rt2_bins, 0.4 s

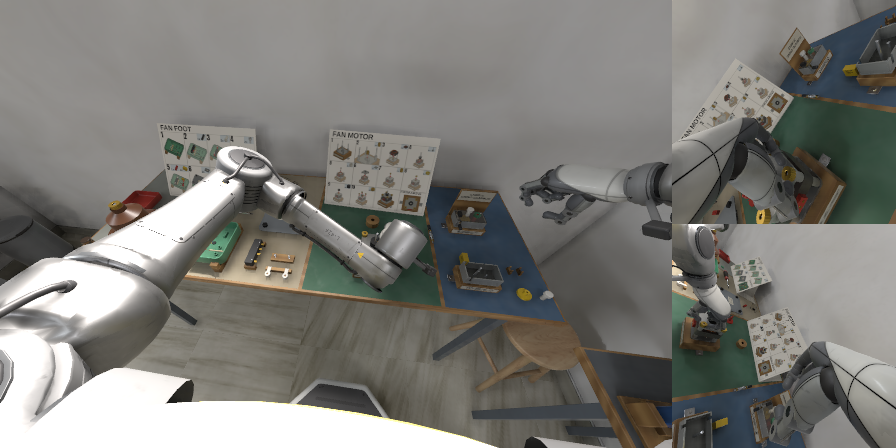R 538 -390 328, 27 -8 -96, 71 68 14, 12, tips 16 30 123, 18 71 124, 6 47 80, -11 43 71. L 522 -91 125, 7 22 -97, -95 32 0, 13, tips 16 -30 122, 18 -71 124, 7 -47 80, -11 -43 71. Base. Head 7 49. Camera 132 7 684, 65 9 -75, 13 -99 0

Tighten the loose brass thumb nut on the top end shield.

0 128 128 128 128 128 128 224 128 128 128 128 128 128 128 128 128 128 128 128 128 128 126 129 128 140 224 128 128 128 128 128 128 128 128 128 128 128 128 128 128 128 128 128
